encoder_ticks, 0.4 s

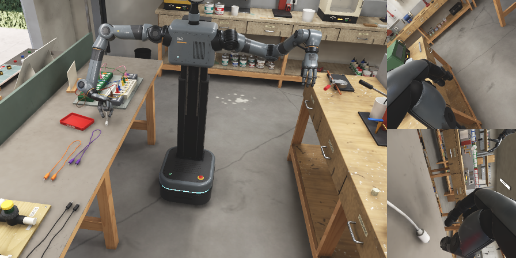R joints 24 94 -84 84 16 61 -12, 441 -443 61, 64 27 -72, -16 96 21, 9, tips 17 29 124, 25 64 125, 6 44 75, -13 40 66. L joints -30 64 65 106 86 -91 -12, 334 635 359, 0 0 -100, -100 0 0, 96, tips 17 13 122, 29 -106 123, 6 -107 125, -18 -107 121. Torso joints 758. Base. Camera 1933 233 1057, -82 -9 -56, -14 99 5
2327,3121,1093,3004,2228,2745,1912,9,17,29,124,25,64,125,6,44,75,-13,40,66,1705,2780,2790,3258,3029,1007,1906,96,17,13,122,29,-106,123,6,-107,125,-18,-107,121,758,0,0,2048

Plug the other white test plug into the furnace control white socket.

2321,3101,1092,2985,2231,2742,1901,8,17,29,124,25,64,125,6,44,75,-13,40,66,1705,2780,2790,3260,3029,1008,1908,96,17,13,122,29,-106,123,6,-107,125,-18,-107,121,758,0,0,2048
